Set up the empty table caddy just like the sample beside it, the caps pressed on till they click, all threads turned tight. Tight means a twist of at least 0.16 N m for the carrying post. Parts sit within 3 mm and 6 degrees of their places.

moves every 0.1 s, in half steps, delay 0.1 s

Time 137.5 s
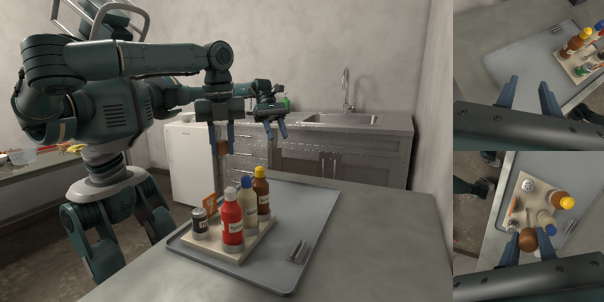C516 R498542400501600500600499496029e430490366 L544551462517574435403500475038e501516565

R500500500500610500500
R500500500502610500500
R500500500502610500500e499480508
R500500500502610502500
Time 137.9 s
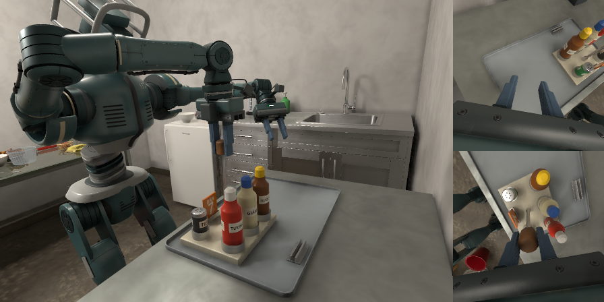C516 R498542400501600500567499426029e430486367 L544551462517574435403500475038e501516565

R500500500502610502500
R500500500502610500500
R500500500502612500500
R500500500502612500500e498478512
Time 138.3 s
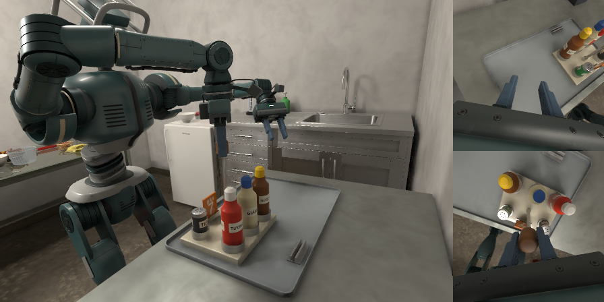C516 R498542400501600500494500400029e429482369 L544551462517574435403500475038e501516565

R500500500502610500500
R500500500502610500500
R500500500502610500500
R500500500502610500500e498476518
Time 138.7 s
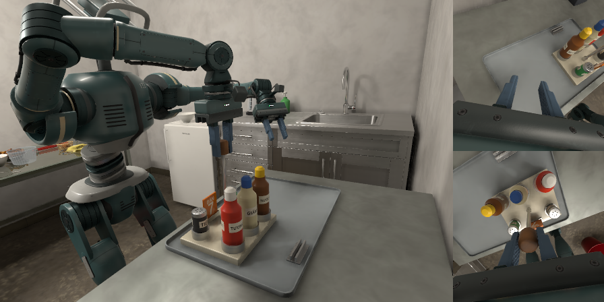C516 R498542400501600500418501443029e429477372 L544551462517574435403500475038e501516565

R500500498502610500500
R500500498502610500500
R500500498500610500500
R500500498500602500500
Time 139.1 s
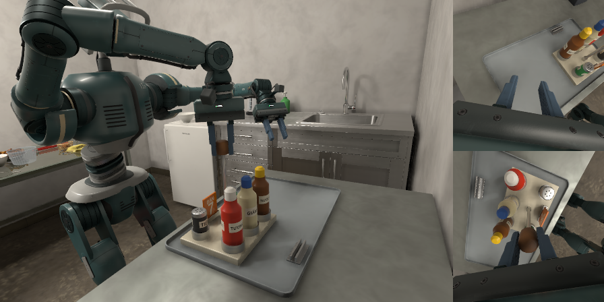C516 R498542400501600500402501519029e428472376 L544551462517574435403500474038e501516565

R500500500500588502500
R500500500500562502500
R500500500500530500500
hold
